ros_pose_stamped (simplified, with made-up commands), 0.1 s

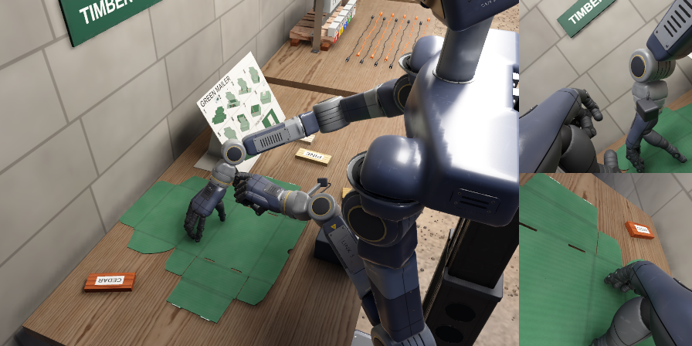R 547 13 866, 1 1 -100, 33 94 2, 90, tips 10 -4 125, 21 100 126, 3 101 125, -12 102 122, -28 101 104. L 429 26 1035, 68 -5 -73, -73 6 -69, 27, tips 16 -17 107, 16 -76 108, 6 -44 74, -10 -40 66, -21 -39 60. Base. Camera 50 733 1767, 33 -70 -63, -91 -42 -1
right_pose: {position: {x: 0.5475, y: 0.0130, z: 0.8660}, orientation: {x: 0.167, y: 0.986, z: 0.008, w: 0.006}}
right_gripper: {position: 0.0901}
right_thumb: {thumb_x: 0.0096, thumb_y: -0.0045, thumb_z: 0.1245}
right_index: {index_x: 0.0207, index_y: 0.0998, index_z: 0.1261}
right_middle: {middle_x: 0.0035, middle_y: 0.1015, middle_z: 0.1250}
right_ring: {ring_x: -0.0125, ring_y: 0.1017, ring_z: 0.1216}
right_little: {little_x: -0.0282, little_y: 0.1013, little_z: 0.1040}
left_pose: {position: {x: 0.4289, y: 0.0258, z: 1.0352}, orientation: {x: -0.631, y: 0.683, z: -0.271, w: 0.250}}
left_gripper: {position: 0.0272}
left_thumb: {thumb_x: 0.0162, thumb_y: -0.0175, thumb_z: 0.1067}
left_index: {index_x: 0.0164, index_y: -0.0759, index_z: 0.1077}
left_middle: {middle_x: 0.0061, middle_y: -0.0435, middle_z: 0.0744}
left_ring: {ring_x: -0.0100, ring_y: -0.0402, ring_z: 0.0663}
left_little: {little_x: -0.0215, little_y: -0.0390, little_z: 0.0599}
base: {forward: 0.0000, left: 0.0000, turn_left: 0.000}

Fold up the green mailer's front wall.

right_pose: {position: {x: 0.5507, y: 0.0118, z: 0.8760}, orientation: {x: 0.169, y: 0.986, z: 0.007, w: 0.000}}
right_gripper: {position: 0.0889}
right_thumb: {thumb_x: 0.0151, thumb_y: -0.0043, thumb_z: 0.1253}
right_index: {index_x: 0.0207, index_y: 0.0997, index_z: 0.1262}
right_middle: {middle_x: 0.0037, middle_y: 0.0997, middle_z: 0.1258}
right_little: {little_x: -0.0281, little_y: 0.1014, little_z: 0.1042}
left_pose: {position: {x: 0.3968, y: 0.0255, z: 1.0005}, orientation: {x: -0.652, y: 0.708, z: -0.198, w: 0.185}}
left_gripper: {position: 0.0273}
left_thumb: {thumb_x: 0.0162, thumb_y: -0.0174, thumb_z: 0.1068}
left_index: {index_x: 0.0163, index_y: -0.0760, index_z: 0.1078}
left_middle: {middle_x: 0.0061, middle_y: -0.0432, middle_z: 0.0746}
left_ring: {ring_x: -0.0100, ring_y: -0.0403, ring_z: 0.0666}
left_little: {little_x: -0.0212, little_y: -0.0394, little_z: 0.0598}
base: {forward: 0.0003, left: 0.0000, turn_left: 0.000}
